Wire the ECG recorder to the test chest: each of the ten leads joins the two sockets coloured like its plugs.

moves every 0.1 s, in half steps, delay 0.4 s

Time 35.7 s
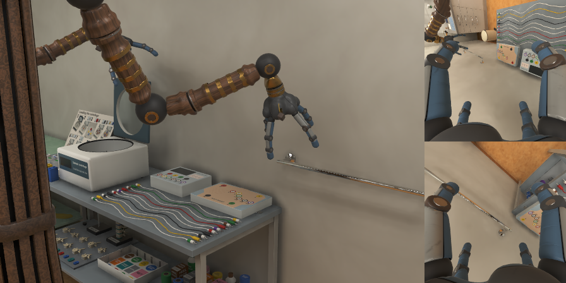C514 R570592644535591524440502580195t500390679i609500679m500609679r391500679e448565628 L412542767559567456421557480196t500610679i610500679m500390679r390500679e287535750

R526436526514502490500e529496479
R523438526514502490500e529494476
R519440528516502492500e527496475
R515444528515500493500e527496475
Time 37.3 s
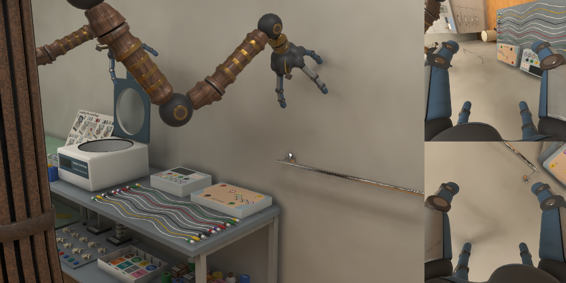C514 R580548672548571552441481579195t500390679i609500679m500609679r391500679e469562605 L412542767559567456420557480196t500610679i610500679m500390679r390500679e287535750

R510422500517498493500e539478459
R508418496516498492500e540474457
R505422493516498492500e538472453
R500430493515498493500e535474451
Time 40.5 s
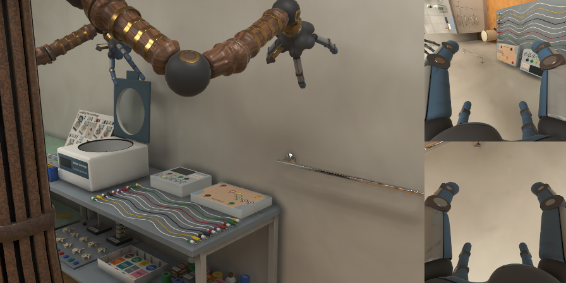C514 R575524644533548582507413548195t500390679i609500679m500609679r391500679e482525517 L413542767559567456420557480196t500610679i610500679m500390679r390500679e287535750

R499510477504506512500e495488487
R497510480503506510500e495490489
R497506483501506508500e496494492
R496504488501504506500e499494494
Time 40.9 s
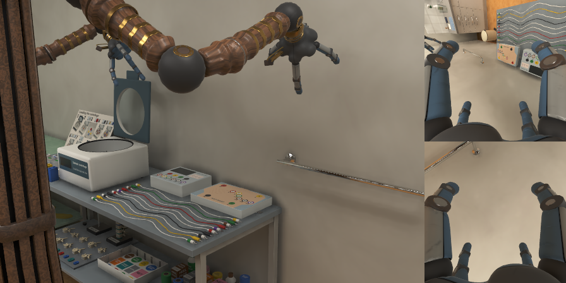C514 R575527638532548582520412543195t500390679i609500679m500609679r391500679e479522512 L413542767559567456420557480196t500610679i610500679m500390679r390500679e287535750

R496502492502502504500e501494496
R496500495
hold
R497498498
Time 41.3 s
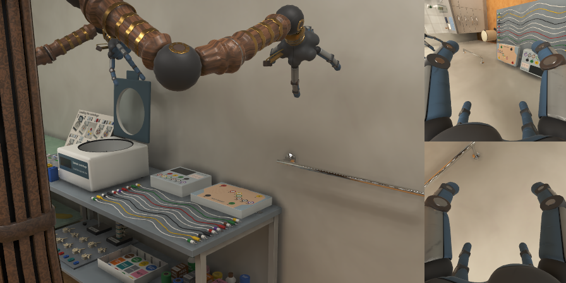C514 R576530635533548581528413541195t500390679i609500679m500609679r391500679e478521509 L413542767559567456420557480196t500610679i610500679m500390679r390500679e287535750

hold
hold
hold
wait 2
R493496500
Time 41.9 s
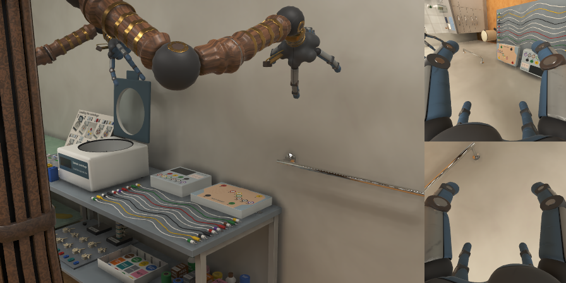C514 R576530634532548581529413540195t500390679i609500679m500609679r391500679e477520508 L413542767559567456420557480196t500610679i610500679m500390679r390500679e287535750

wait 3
R497500498 L496502499
R497506498e505506503 L496508499e503506502
R496516499e505516503 L497516498e504516505
R497524500e507526505 L498526499e504526505
R497532500e507534505 L497534500e505534503
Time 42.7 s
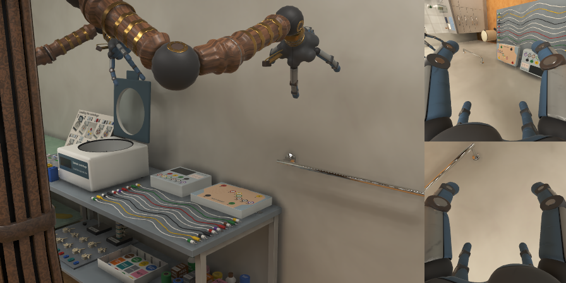C514 R575530634532548581529413540195t500390679i609500679m500609679r391500679e477521508 L413542767559567456420557480196t500610679i610500679m500390679r390500679e287535750

R498540499e505540503 L497540500e503540502
R497546498e502546504 L496548499e504544501
R496550499e501550506 L497552498e504546498
R496544499e504544505 L497546498e504544501
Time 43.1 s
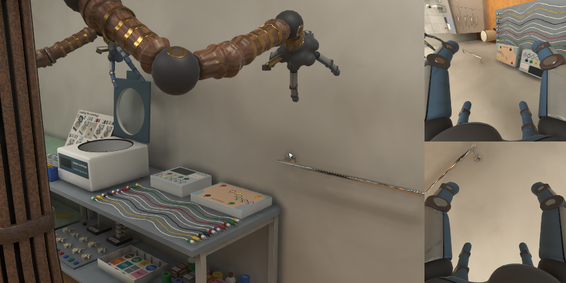C514 R575534634532548581529413540195t500390679i609500679m500609679r391500679e477526508 L413547767559567456420557480196t500610679i610500679m500390679r390500679e287541750

R497540498e505542503 L497542500e506542502
R497540498e505540503 L497540500e505540503
R497540500e505542503 L496542499e503540502
R497540500e505542503 L496542499e503540502
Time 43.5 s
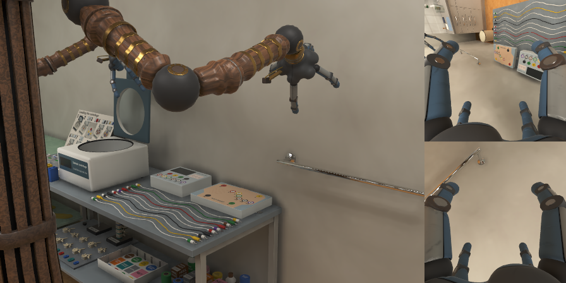C514 R575546634532548581529413540195t500390679i609500679m500609679r391500679e477537508 L413558767559567456420557480196t500610679i610500679m500390679r390500679e287551749

R496538499e505540503 L497538500e505540503
R496538499e505540503 L498538499e505540503
R497536500e505540503 L497538498e503540502
R498538499e505540503 L496542499e503540502
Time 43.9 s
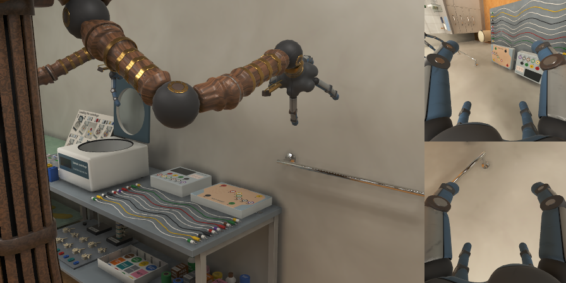C514 R575555634532548581529413540195t500390679i609500679m500609679r391500679e477546509 L413567767559567456420557480196t500610679i610500679m500390679r390500679e287560749

R497538498e505540503 L496540499e503538502
R496540499e505540503 L498540499e503540502
R496540499e505542503 L497540500e505540503
R498540499e505542503 L497542500e503542502
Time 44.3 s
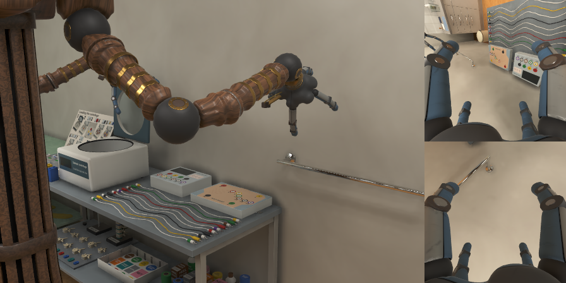C514 R575564634532548581529413540195t500390679i609500679m500609679r391500679e477555509 L413576767559567456420557480196t500610679i610500679m500390679r390500679e287570749

R498538499e505540503 L496540499e503540502
R497538500e505540503 L497540498e503540502
R496540499e505542503 L497540498e503540502
R496540499e505542503 L497540500e505540503
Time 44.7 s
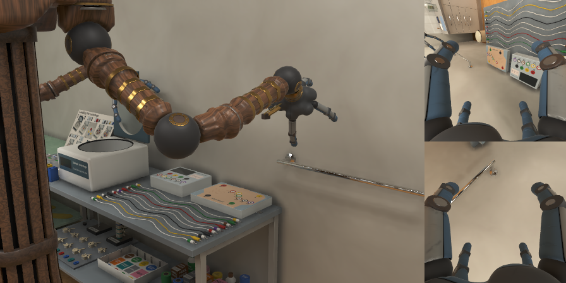C514 R575573634532548581529413540195t500390679i609500679m500609679r391500679e477564509 L413586767559567456420557480196t500610679i610500679m500390679r390500679e287579749

R497540498e505542503 L497542500e505540503
R498538499e505540503 L498540499e503540502
R497538500e505540503 L497538498e503540502
R497534500e505538503 L496536499e505538503
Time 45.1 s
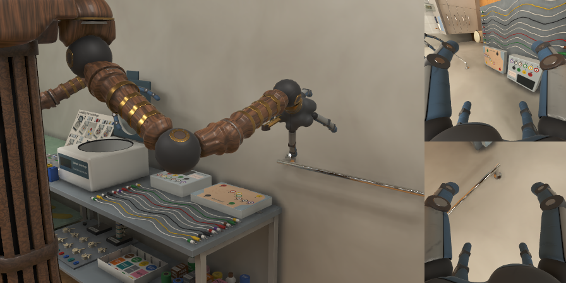C514 R575583634532548581529413540195t500390679i609500679m500609679r391500679e477574509 L413595767559567456420557480196t500610679i610500679m500390679r390500679e287588749

R496530499e506534502 L497532500e504534505
R497522498e507526500 L498524499e504528508
R498512499e506516502 L498514499e504516505
R497504500e505506503
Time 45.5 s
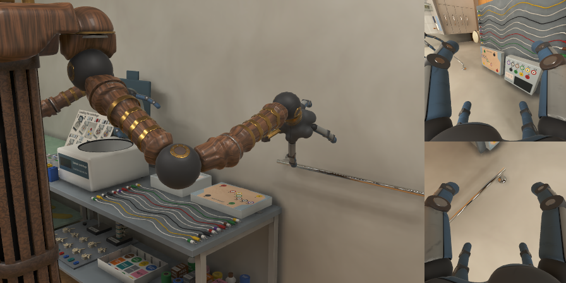C514 R575592634532548581529413540195t500390679i609500679m500609679r391500679e477583509 L413604767559567456420557480196t500610679i610500679m500390679r390500679e287597749

R496500499e504500505 L496500499
hold
hold
hold
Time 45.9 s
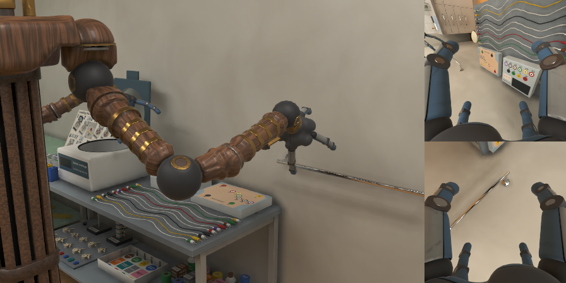C514 R575596634532548581529413540195t500390679i609500679m500609679r391500679e477586508 L413608767559567456420557480196t500610679i610500679m500390679r390500679e287601750

R496500502t500503500i498500500m500497500r503500500
R492500501t500508500i492500500m500492500r508500500
R481502506497500500500t500512500i488500500m500488500r512500500
R468504514494498501500t500510500i489500500m500489500r511500500
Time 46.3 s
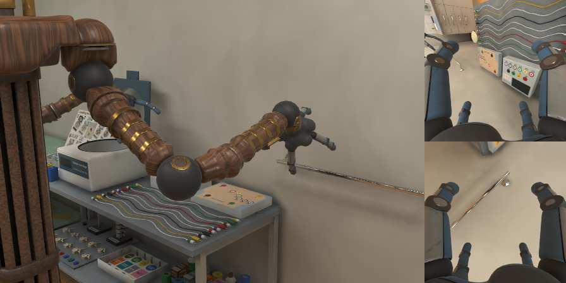C514 R575596634532548581529413540195t500390679i609500679m500609679r391500679e477587508 L413608767559567456420557480196t500610679i610500679m500390679r390500679e287601750

R447508526493496500500t500507500i489500500m500489500r511500500
R430516537491496499500t500505500i489500500m500489500r511500500e498498496
R408520548488496499500t500505500i489500500m500489500r511500500e501496498
R389524557487494501500t500506500i489500500m500489500r511500500e505496503
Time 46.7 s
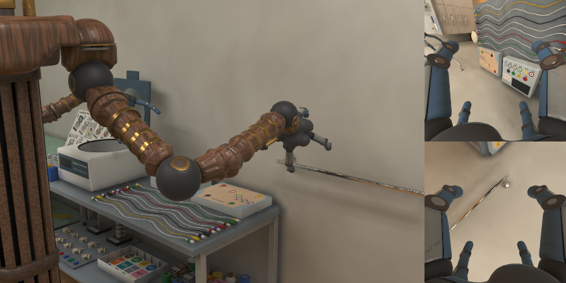C514 R571597636532550581529414542175t500403679i597500679m500597679r403500679e477586508 L413608767559567456420557480196t500610679i610500679m500390679r390500679e287601750

R376526565484492501500t500508500i489500500m500489500r511500500
R371528568483492500500t500508500i489500500m500489500r511500500
R367530570482492502500t500509500i489500500m500489500r511500500
R364532571482490502500t500509500i489500500m500489500r511500500e543508547
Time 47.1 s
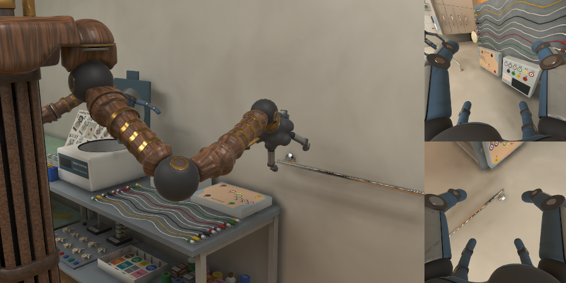C514 R552602646529556577527418550154t500410679i584500679m500584679r416500679e476586507 L413608767559567456420557480196t500610679i610500679m500390679r390500679e287601750

R364532571482490502500t500509500i488500500m500488500r512500500e552508561
R364530571481492499500t500509500i488500500m500488500r512500500e558514580
R364530571481492499500t500509500i488500500m500488500r512500500e563518598
R366530569482492502500t500511500i487500500m500487500r513500500e563520615
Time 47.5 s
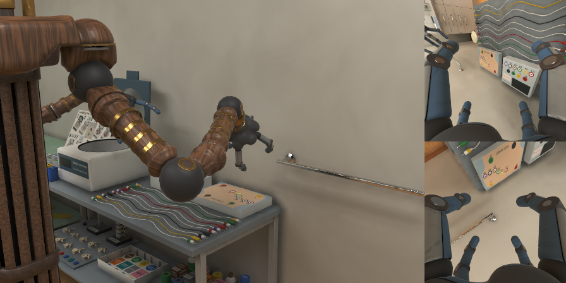C514 R524609661525566571524425562129t500421679i570500679m500570679r430500679e481589514 L412609767559567456420557480196t500610679i610500679m500390679r390500679e287601750

R374528565483492503500t500512500i487500500m500487500r513500500e559520625
R383526559484492501500t500512500i487500500m500487500r513500500e550518631
R389526557486492500500t500513500i487500500m500487500r513500500e541516636
R393524554486494500500t500513499i487500499m500487499r513500499
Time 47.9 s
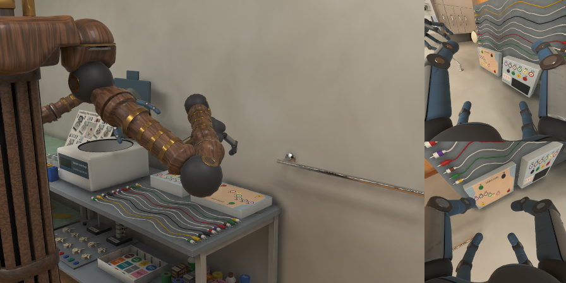C514 R494616676521575562520434573102t500433679i556500679m500555679r445500679e493593534 L412609767559567456420557480196t500610679i610500679m500390679r390500679e287601750

R397524552486494500500t500513499i486500499m500487499r513500499
R397524552487494501500t500513500i487500500m500487500r513500500
R400524552487494501500t500511500i488500500m500488500r512500500e495512643
R401522550487494501500t500512500i488500500m500488500r512500500e487506640
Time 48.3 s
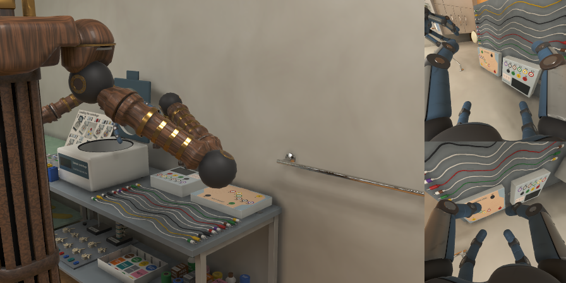C514 R469622689519582554516443581070t500450679i540500679m500539679r461500679e502597564 L412609767559567456420557480196t500610679i610500679m500390679r390500679e287601750

R401522550487494501500t500512500i494500500m500494500r506500500e475508636
R399522549487494501500t500512500i495500499m500495499r505500499
R398522551488492499500t500504500i497500499m500497499
R398524551488492499500t500509495i482500491m500482491r518500491e446504621
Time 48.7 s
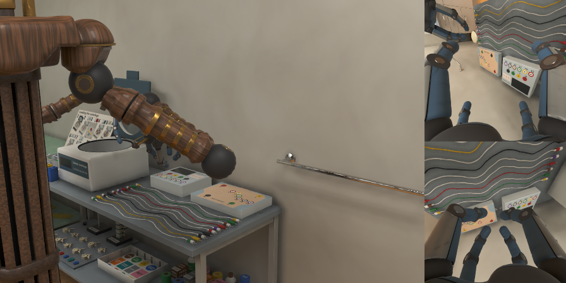C514 R447628701516587546513452587040t500466679i525500679m500525679r475500679e501600595 L412609767559567456420557480196t500610679i610500679m500390679r390500679e287601750

R398524551487494501500t500503500i499500500m500499500r501500500e452478623
R397524552487494501500t500505498i494500497m500494497r506500497e454458624
R396524554487494501500t500516490i479500485m500479485r521500485e454442624
R392524556487492501500t500500502i505500503m500505503r495500503e437452617
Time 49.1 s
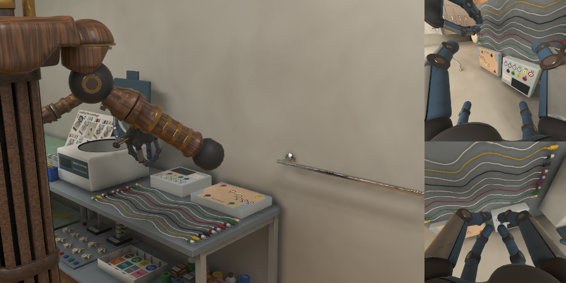C514 R425634712515592537508461592020t500477678i516500677m500516677r483500677e491602624 L412609767559567456420557480196t500610679i610500679m500390679r390500679e287601750

R387524560487492501500t500504499i492501496m500492496r508501496e414474605
R384526560486492502500t500501500i498501499m500497499r502501499e400486593
R388526558486494502500t500496503i508501504m500507504r492501504e398488582
R397524552489494502500m500509504e403488569
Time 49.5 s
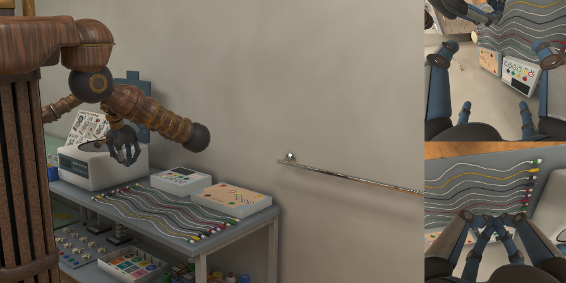C514 R398640726514596526503473596009t500484676i512499675m500513675r488499675e478592652 L412609767559567456420557480196t500610679i610500679m500390679r390500679e287601750

R415520545492494501500m500507503e414488552
R437514534493496503500t500499500e433488536
R459508523498496503500
R476504513500498503500i501500500
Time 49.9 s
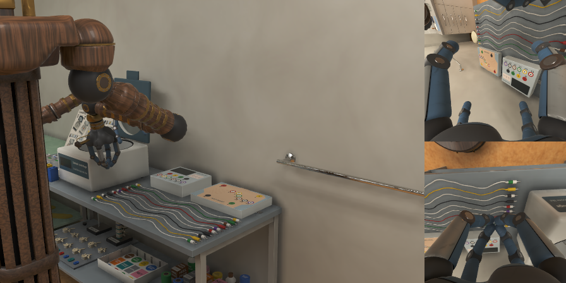C514 R376646737513598516500484599016t500481679i516500678m500517678r484500678e455589671 L412609767559567456420557480196t500610679i610500679m500390679r390500679e287601750

R488502506
hold
R501498498500498500500
hold
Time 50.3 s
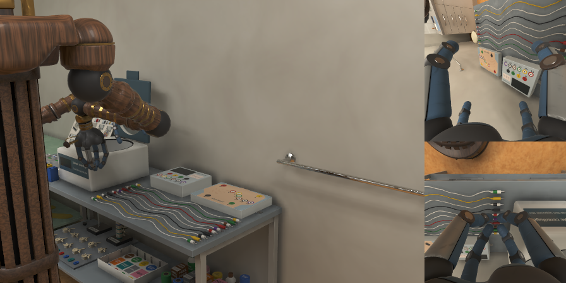C514 R365649743512599512498488599020t500480679i519500679m500520679r481500679e444587677 L412609767559567456420557480196t500610679i610500679m500390679r390500679e287601750

R500498497
hold
hold
hold
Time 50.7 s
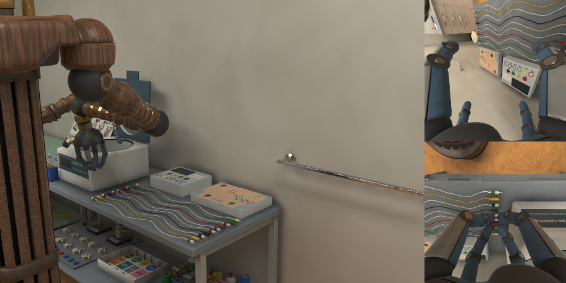C514 R365649743512599512497488599020t500480679i520500679m500520679r481500679e443587677 L412609767559567456420557480196t500610679i610500679m500390679r390500679e287601750

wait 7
R500500497
R501508498
R501522498
R501542498
R501562498
R503576500e492526487
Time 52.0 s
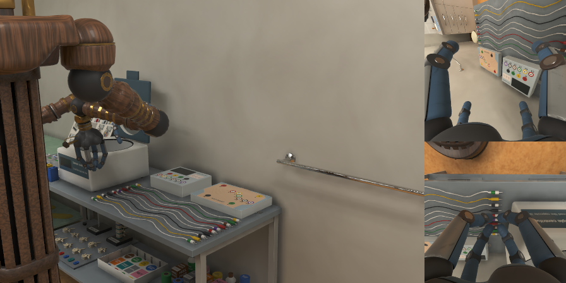C514 R365650743512599512497488599020t500480679i520500679m500520679r481500679e443587677 L412609767559567456420557480196t500610679i610500679m500390679r390500679e287601750

R503578500e492524490
R503568500e491524489
R501550498e491518491
R501526498
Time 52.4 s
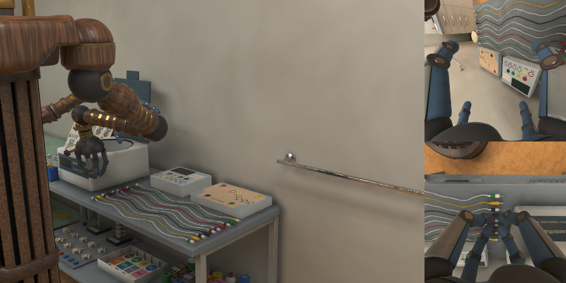C514 R365663744512599512497489599020t500480679i520500679m500520679r481500679e441593674 L412609767559567456420557480196t500610679i610500679m500390679r390500679e287601750

R501512496
hold
hold
hold
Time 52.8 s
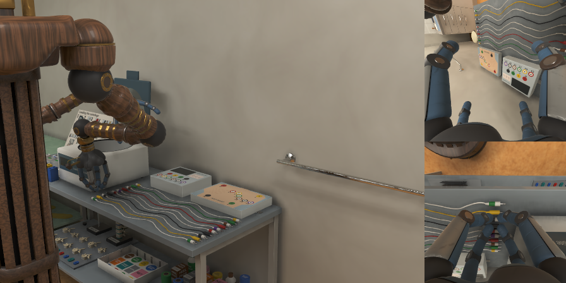C514 R366674744512599512497488599020t500480679i520500679m500520679r481500679e440596673 L412609767559567456420557480196t500610679i610500679m500390679r390500679e287601750

hold
hold
R501498498
R502498497
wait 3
R502500497502504501500
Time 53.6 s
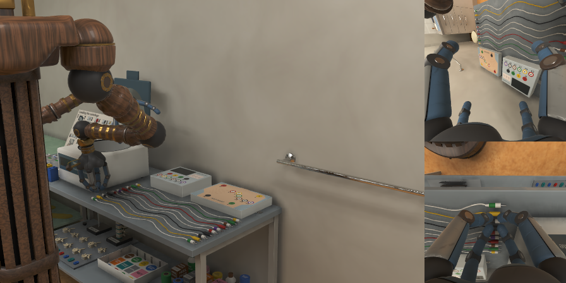C514 R366675744512599512497488599020t500480679i520500679m500520679r481500679e440597672 L412609767559567456421557480196t500610679i610500679m500390679r390500679e287601750

R504500498502506501500
R504506498500506500500
R503514500500504500500
R501524498
R500528497
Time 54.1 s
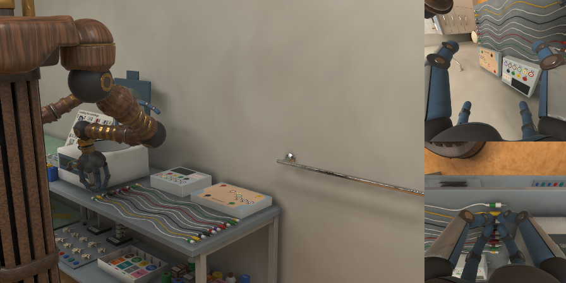C514 R366675744511599512499488599020t500480679i520500679m500520679r481500679e441597672 L412609767559567456421557480196t500610679i610500679m500390679r390500679e287601750

R501528496
R501524496
R500514497
R501506498
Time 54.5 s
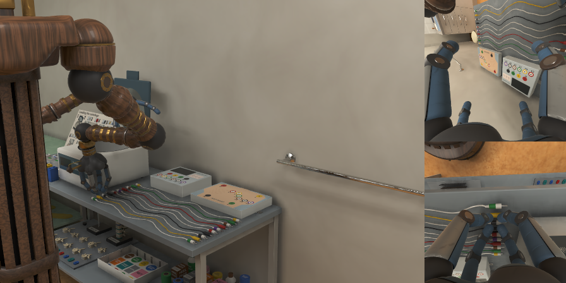C514 R367679744512599512501488599020t500480679i520500679m500520679r481500679e439599671 L412609767559567456420557480196t500610679i610500679m500390679r390500679e287601750

R501502498
hold
Rt500500501
hold
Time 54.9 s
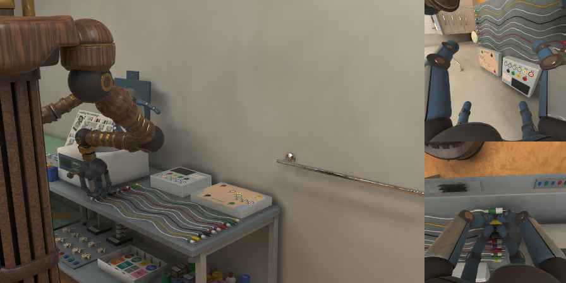C514 R367684744512599512501488599020t500480678i520500679m500520679r481500679e438601670 L412609767559567456420557480196t500610679i610500679m500390679r390500679e287601750

Rt500501501i498500500m500497500
Rt500504500i495500500m500495500
Rt500505500m500497500
Rt500501500i499500499m500497499r502500499
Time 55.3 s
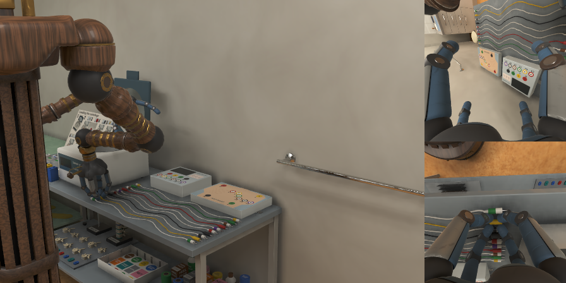C514 R367684744512599512501488599019t500481678i520500679m500520679r480500679e438601670 L412609767559567456420557480196t500610679i610500679m500390679r390500679e287601750

Rt500503497i494500496m501490494r510500495
Ri494501496
Rm501492495r508499496
Rm502496498r504497498
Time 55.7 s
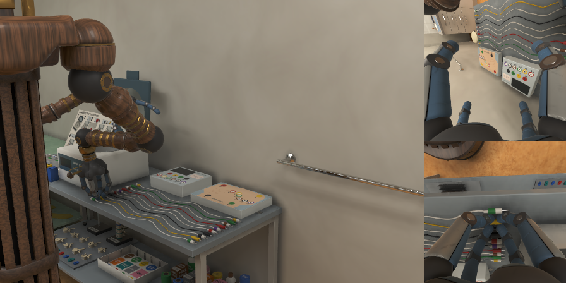C514 R366684744512599512501488599014t500485679i517500679m499518680r480500679e438601670 L412609767559567456421557480196t500610679i610500679m500390679r390500679e287601750

hold
hold
hold
R501500496500502500500t500503499i495503498m503496498r504496498
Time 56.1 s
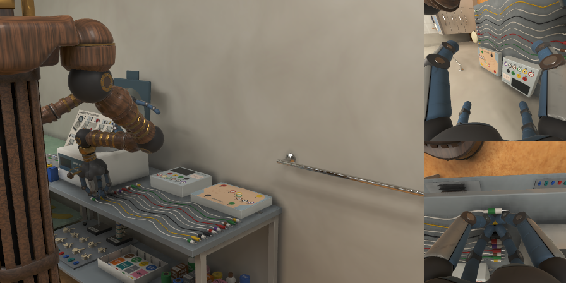C514 R367684744512599512501487599011t500485677i515499677m498515677r484502677e438601670 L412609767559567456420557480196t500610679i610500679m500390679r390500679e287601750

hold
R501498496
R502496497t500504498i494503497m504494497r506495497
R505496496t500505497i493503496m504493496r508495496
R510496492t500506497i491504495m504491496
R518496485t500506497i490501494m502489494r510499495e519498494
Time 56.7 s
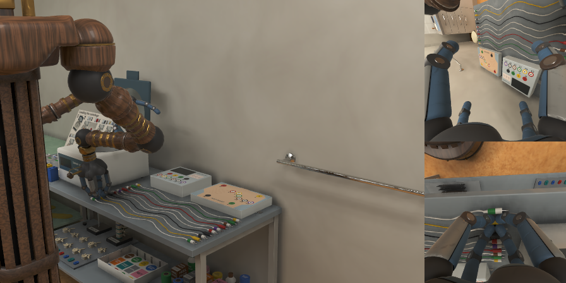C514 R367684744512599512502487599010t500485678i515499678m498515678r484502677e438601670 L412609767559567456420557480196t500610679i610500679m500390679r390500679e287601750

R527498480t500506497i488501493m502488493r511499494e527500490
R533498477t500507496i488501493m502487492r512499493
R534500475t500507496i487502493m503487492r512498493
R537500475t500508495i487503492m503486491r513498492
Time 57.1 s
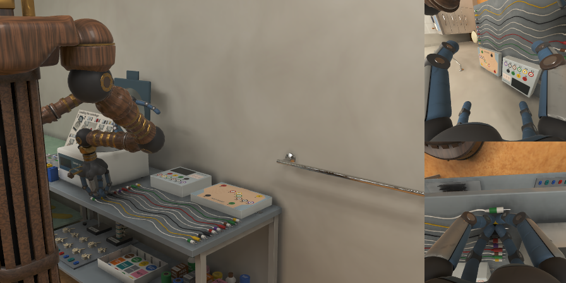C514 R368683743512599512502488599009t500486677i515499678m498515678r484501677e441601669 L412609767559567456421557480196t500610679i610500679m500390679r390500679e287601750

R538502473i486503491m503485491
R538502473t500508495i484503490m503484490r512499492
R538502473i483503490m503483490r513500492e534502480
R540502474t500508495i483503489m503482489
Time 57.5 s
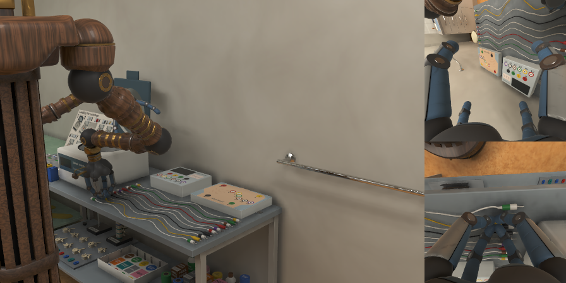C514 R375683739512599513502487599006t500488676i514497677m497513677r487501676e449603664 L412609767559567456421557480196t500610679i610500679m500390679r390500679e287601750

R539500476r513500492
R537502475
R537502475
R537500475
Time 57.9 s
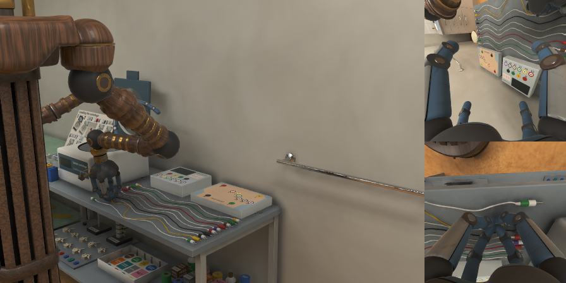C514 R384683734512599513502487599004t500489675i514497677m497513677r489500675e457604658 L412609767560567456421557480196t500610679i610500679m500390679r390500679e287601750

R533500477e527498480
R524502483e519496487
R515502489e510498492
R507504493t500506497i485503491m504485491r511500494
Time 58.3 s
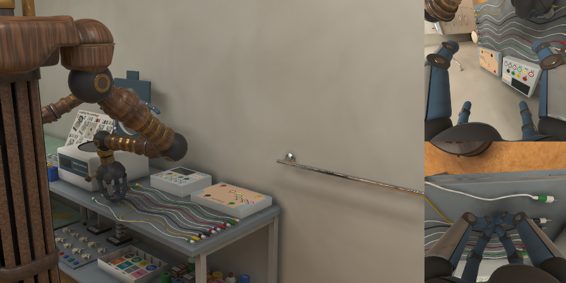C514 R392683729511599513502487599004t500489675i514497677m496513677r489500675e464606652 L412609767560567456421557480196t500610679i610500679m500390679r390500679e287601750

R502506497t500508496i483503489m504483489r513500492
hold
hold
R501498498m503482489
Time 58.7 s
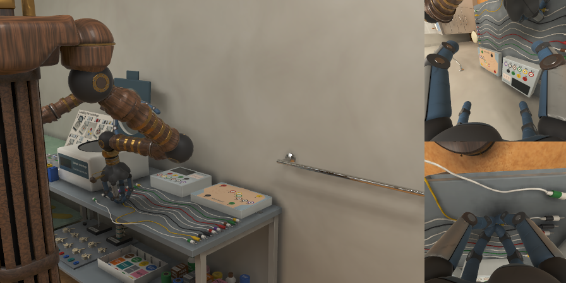C514 R396683726512599512502487599004t500489675i514497677m496513677r489500675e467605650 L412609767559567456421557480196t500610679i610500679m500390679r390500679e287601750

hold
hold
R500500497
hold
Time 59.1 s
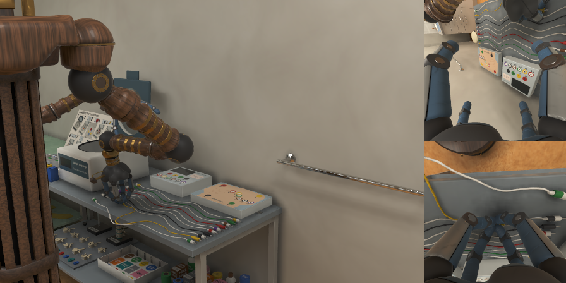C514 R396683726512599512502488599004t500490675i514497677m497513677r489500675e467605650 L412609767559567456421557480196t500610679i610500679m500390679r390500679e287601750

R500498497
hold
hold
Rt500507495m504483489r513501492
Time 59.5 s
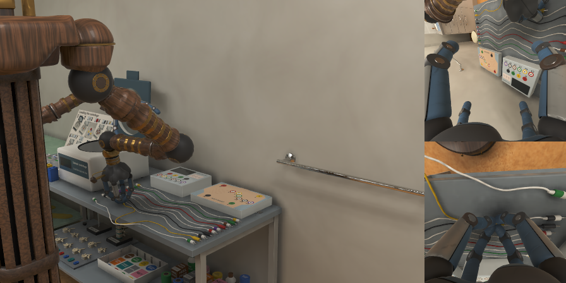C514 R397683726512599512502488599004t500490675i514497677m497513677r489500675e467605650 L412609767559567456420557480196t500610679i610500679m500390679r390500679e287601750

Rt500506495i485503490m504485489r511501492
Rt500500499i492503495m504492495r504500497
Rt500492502i503503500m505504500r494500502
Rt500489504i508503503m505509503r489500505
